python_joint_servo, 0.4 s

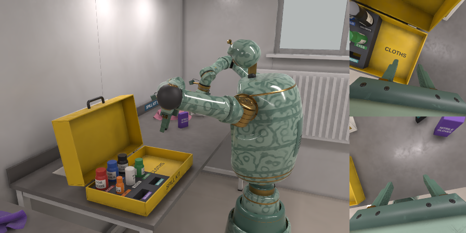R joints 131 44 -109 132 -113 91 -121, 412 -162 194, 27 1 -96, 0 -100 -1, 80. L joints 125 50 -104 127 122 -100 116, 441 199 195, 26 4 -96, 15 -99 0, 50. Torso joints 287. Base. Camera -175 1403 667, 40 -87 -30, -91 -42 -1
right.servo_j([2.289, 0.771, -1.907, 2.311, -1.980, 1.587, -2.115])
right.gripper.move(0.080)
left.servo_j([2.180, 0.866, -1.824, 2.223, 2.123, -1.746, 2.027])
left.gripper.move(0.050)
torso.move(0.287)
base.move(0.000, 0.000, 0.000)

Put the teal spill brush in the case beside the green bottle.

right.servo_j([2.290, 0.767, -1.906, 2.310, -1.979, 1.589, -2.112])
left.servo_j([2.179, 0.871, -1.823, 2.225, 2.122, -1.745, 2.025])
base.move(0.001, -0.026, 0.000)
